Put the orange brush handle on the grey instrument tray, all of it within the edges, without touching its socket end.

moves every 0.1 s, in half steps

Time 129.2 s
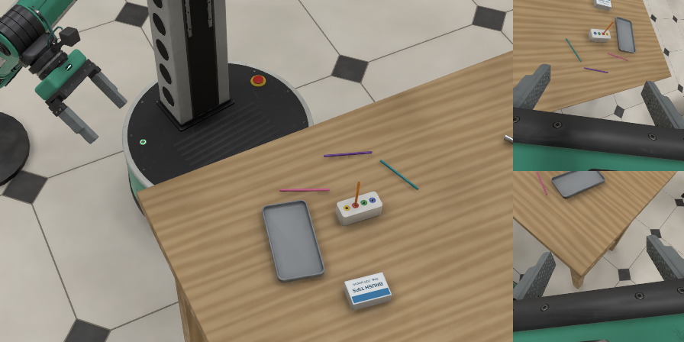C553 R431792497567562459470472409110e359827570 L575771561478561424405469503110e618808655

R501498503500500500491 L501498503
R509498503
R522500504502502501492
R545504503504504499500
R573508505506508500491
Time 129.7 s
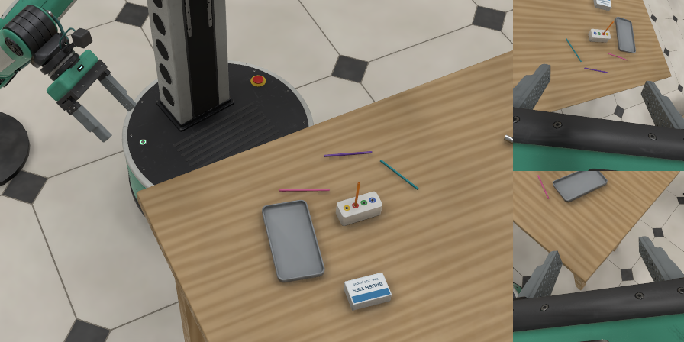C553 R438793497566563459468475409084e359825568 L575771561478561424405469503110e618807654

R591510507507510498500
R598510505509510499491
R601512504509510499500
R600514506509510499492e517448429 L499498504
R600514506509510499500e529458425
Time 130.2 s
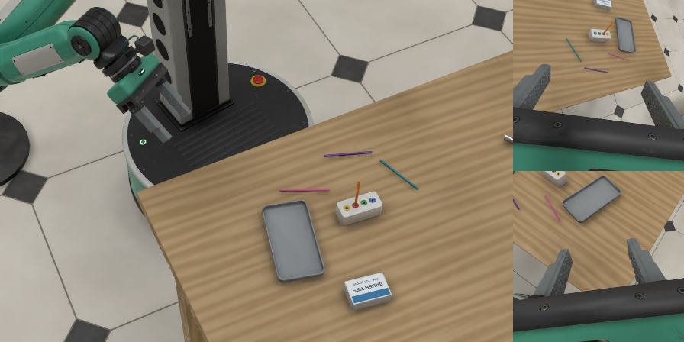C553 R464797498562566458459482411067e360814554 L575771561478561424405469503110e618807654

R601512504509510499491e549472422
R601512502509510499500e574498422
R600514499509508499491
R600516499509508499500
R603514498507510498492
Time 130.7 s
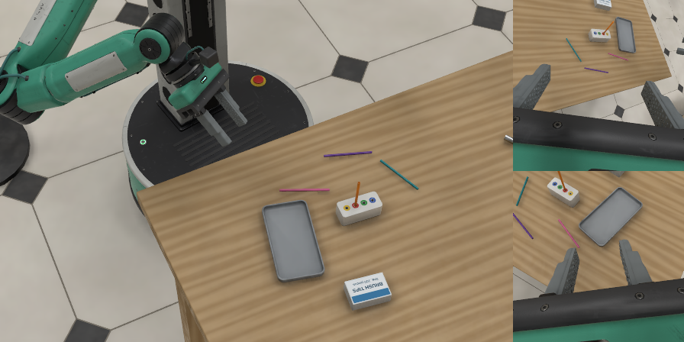C553 R488801497559569459453488413049e380814536 L575771561478561424405469503110e618807654

R603516498507510498500
R601518498509510499491
R598520494509510499500
R596520492509510499500
R598524488509510499500
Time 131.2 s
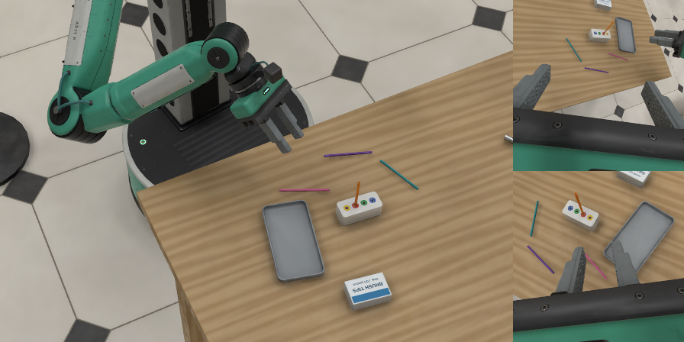C553 R517807495555573459444496417032e409821527 L575771562478561424405469503110e618807654

R595528485507510498500
R585532481505508498500
R574532477504504499500
R552526478503502499500
R531520484
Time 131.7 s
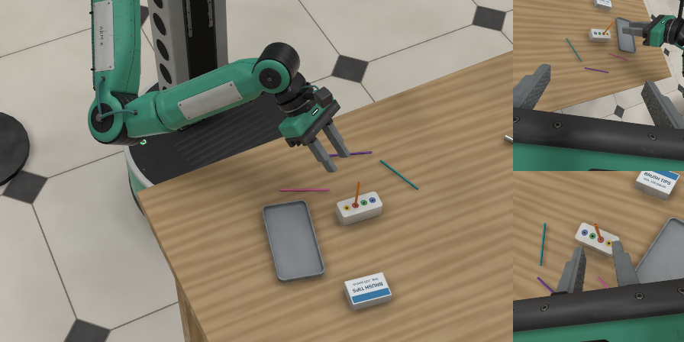C553 R536814491553575460440500420032e429824527 L575771562478561424405469503110e618807654

R512510489
hold
hold
hold
R499500502
hold
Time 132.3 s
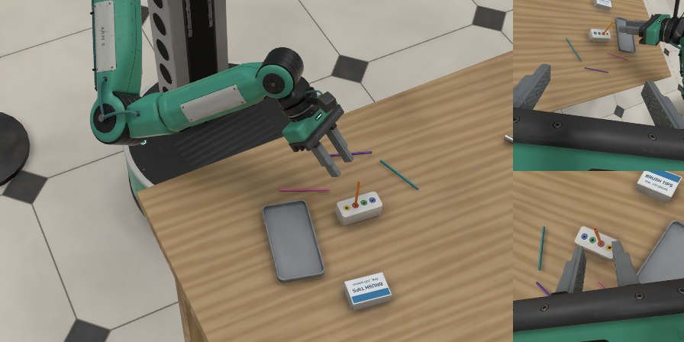C553 R538816489554574460440500420032e430824527 L575771562478561424405469503110e618807654

hold
hold
R500512500
R505528498e504516512
R510548495
R515558493
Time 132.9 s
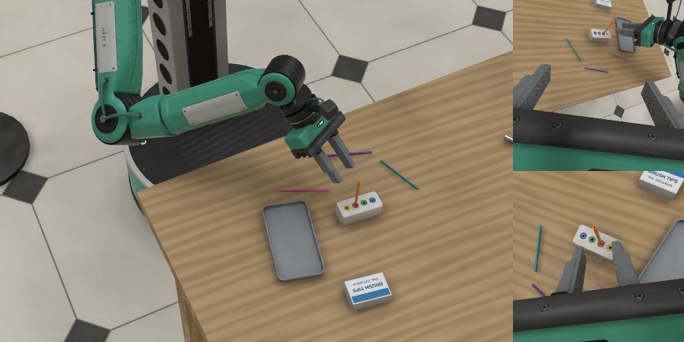C553 R539822488554574460440500420032e430827529 L575771562478561424405469503110e618807654

R517556489
R515546488
R514536490
R514528490
R511516493
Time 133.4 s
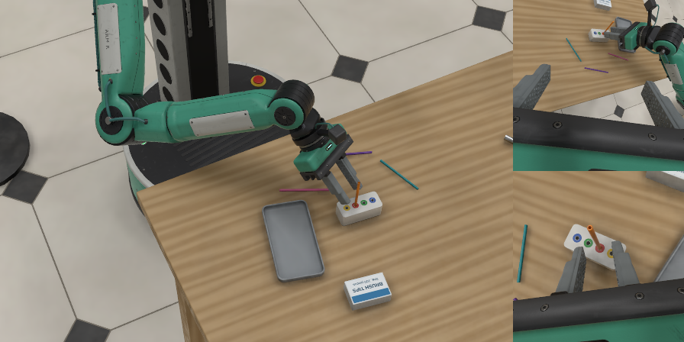C553 R544834485554574460440500420032e432830532 L575771562478561424405469503110e618807654

R506506496
hold
hold
R498498499498500499468
hold
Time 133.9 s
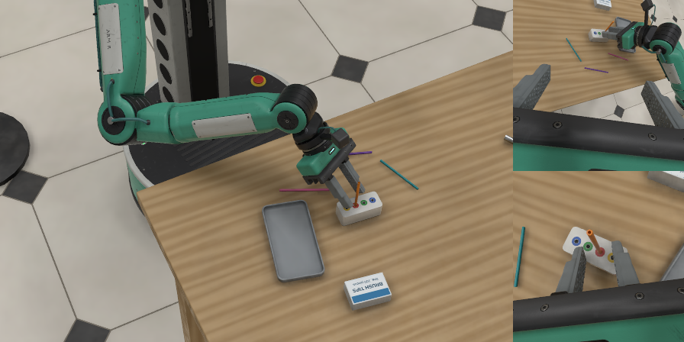C553 R545835485554574460440500420031e432830532 L575771562478561424405469503110e618807654

hold
hold
R497498501
R497494501
R497488501
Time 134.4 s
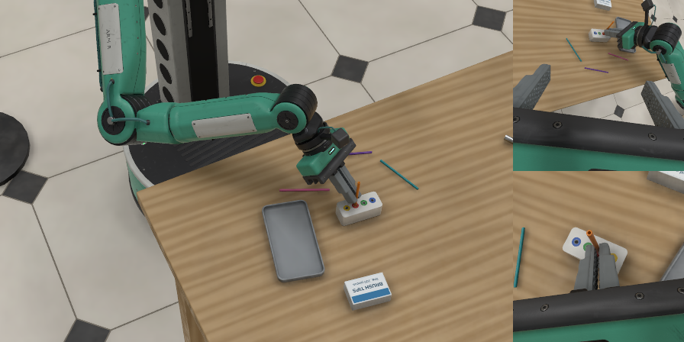C553 R545835485554574460440500420004e432830532 L575771562478561424405469503110e618807655

R497478501
R499468502
R499460502
R499458502
R499466502
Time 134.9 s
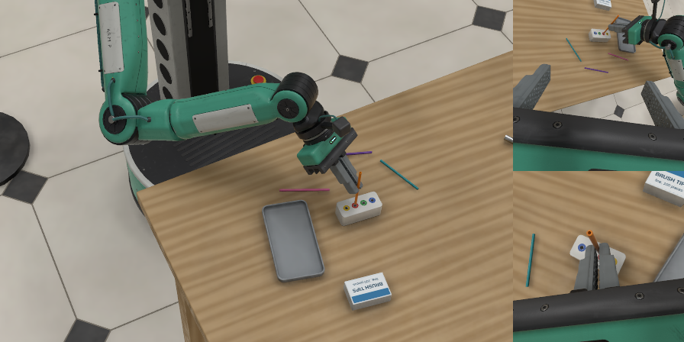C553 R545826484554574459440500420004e434827529 L575771562478561424405469503110e618807654

R499474502
R497486501
hold
hold
R499498502
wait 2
R499496502
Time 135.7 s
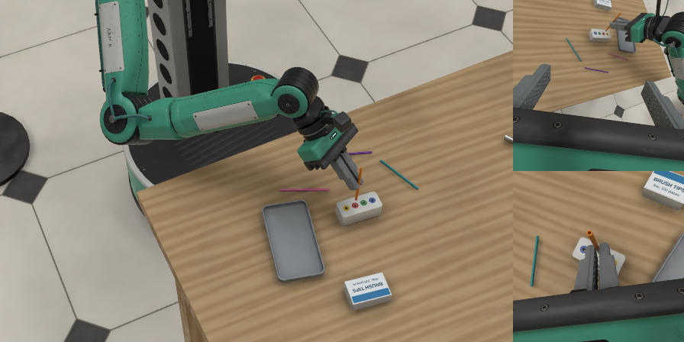C553 R545824485554574460440500420004e434826528 L575771562478561424405469503110e618807654

hold
R497496501
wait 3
R496498499496496505500
R492498497490490511500
R487496495479478522500
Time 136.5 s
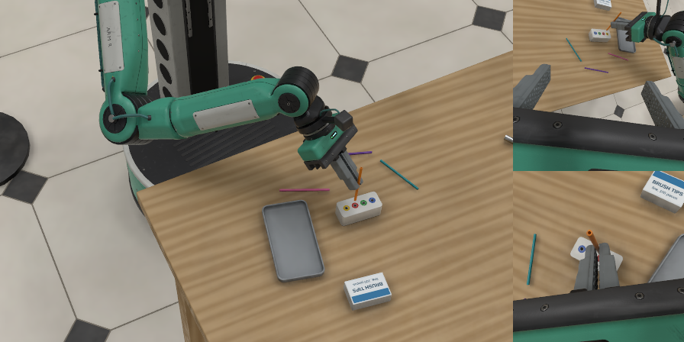C553 R544823484552575459443495418004e434824527 L575771562478561424405469503110e618807654

R482496491472466532500
R477494488470456542500
R471496486471448551500e494448468
R470496483472444556500
R470498483476442555500
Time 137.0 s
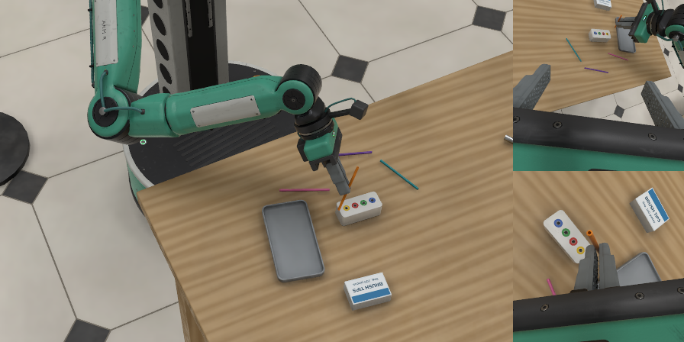C553 R539823481539581457490457410004e431812520 L575771562478561424405469503110e618807655

R468498482479440554500
R464500481477438551500
R464502481474436548500
R464504481473436546500
R465508479469436544500
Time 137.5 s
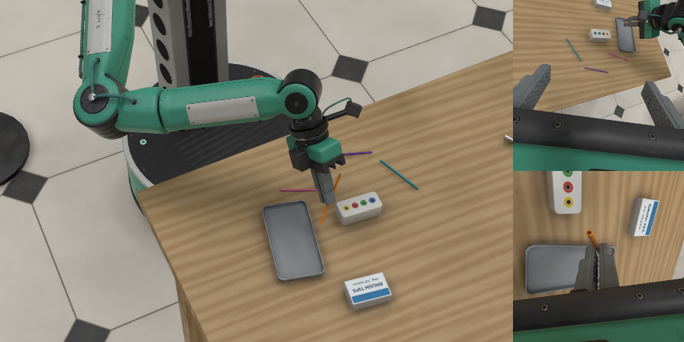C553 R530823475524586455557450435004e426799514 L575771562478561424405469503110e618807655

R465512479465436545500
R464518481463438544500
R464522481464442547500
R464532481467444552500
R466540482471448553500
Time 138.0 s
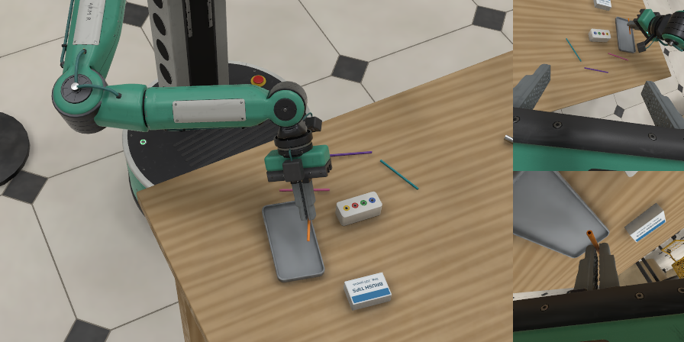C553 R521829469518578440596473492004e418793512 L575771562478561424405469503110e618807655

R471548486480456546500
R474552489487468536500
R481548493495482521500
R489538496
R494526500
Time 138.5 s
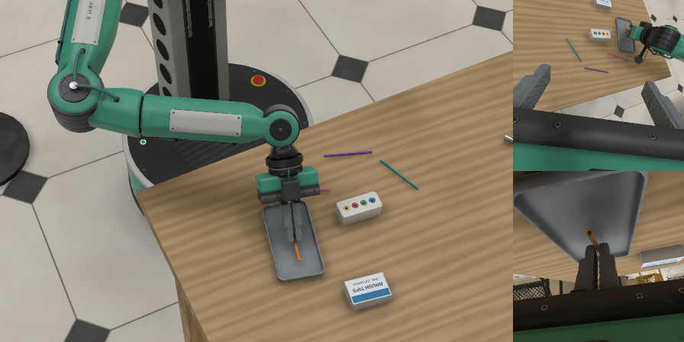C553 R516842466512576436598500518004e416793513 L575771562478561424405469503110e618807655

R497514501
hold
hold
R497500501500500500500
hold
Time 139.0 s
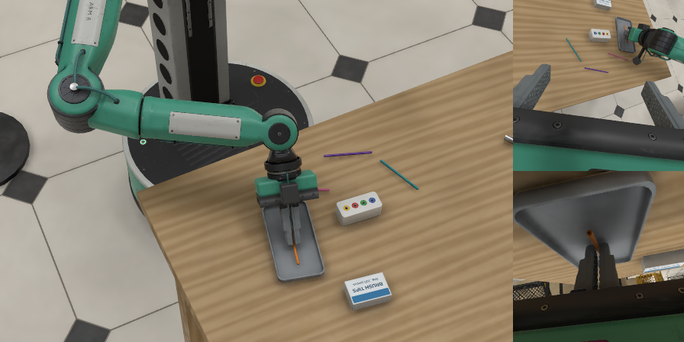C553 R515844466513575435598500518004e415794513 L575771562478561424405469503110e618807655

hold
R499498502
R499496502502500501518
hold
hold
hold
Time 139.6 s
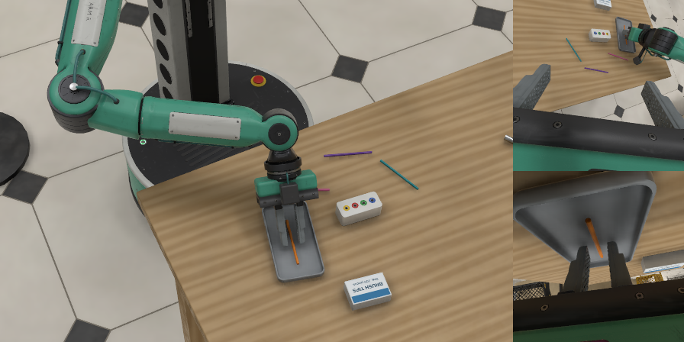C553 R515844466512576436598500519022e415793513 L575771562478561424405469503110e618807654

R499494502
R499486502
R499474504504500501500
R496450511508500501500
R492430523512502502516
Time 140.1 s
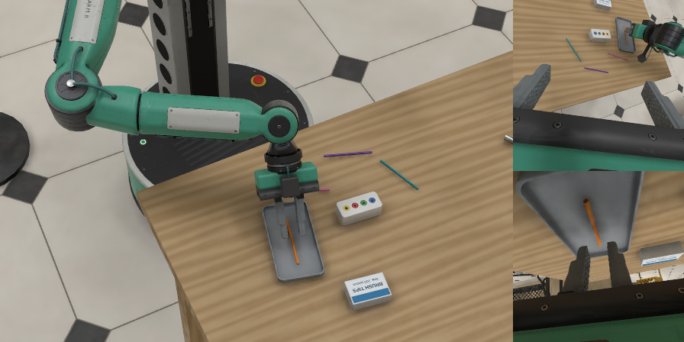C553 R515836467512578439598499519022e415791512 L575771561478561424405469503110e618807655

R486416540514502503500
R483412553516500503522
R479418565514500503500e489474496
R478430567509500503516
R481450555506500502500
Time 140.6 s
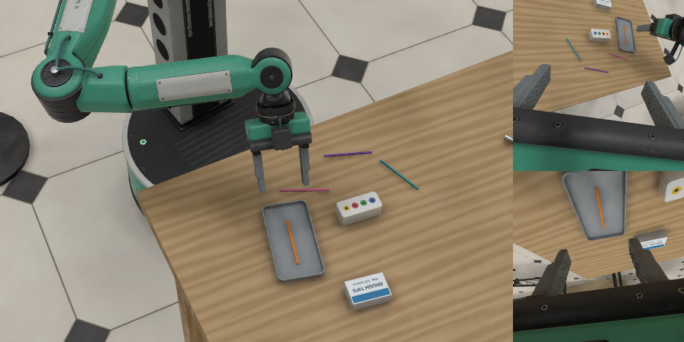C553 R510816482510584447598500518070e412783511 L575771562478561424405469503110e618808654

R487466536
R493486519
hold
R499498502
hold
hold
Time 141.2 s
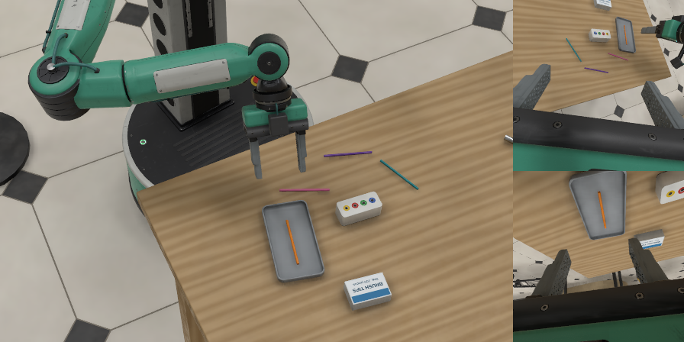C553 R509814485510585448598500518070e411781511 L575771561478561424405469503110e618807654

hold
hold
hold
hold
hold
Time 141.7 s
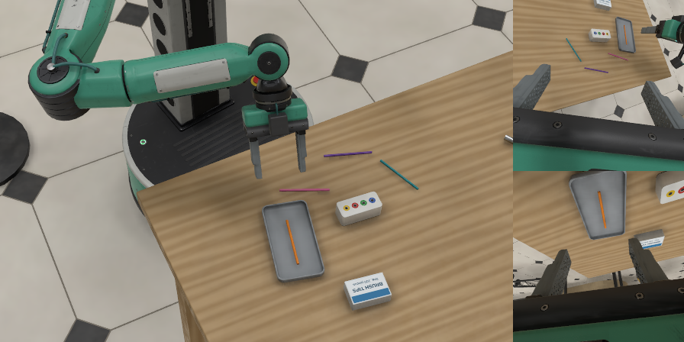C553 R509814485510585448598500518070e411781511 L575771562478561424405469503110e618807654

hold
hold
hold
hold
hold
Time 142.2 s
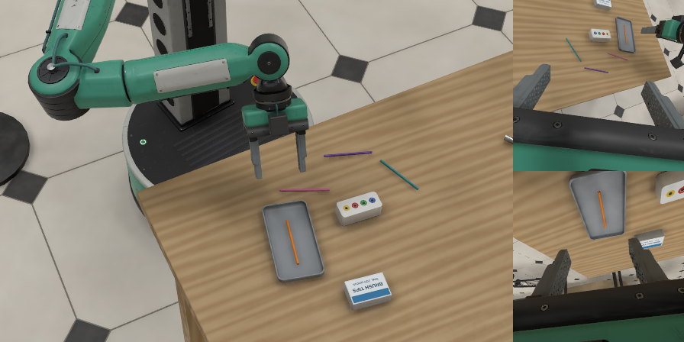C553 R509814485510585448598500518070e411781511 L575771562478561424405469503110e618807654

done
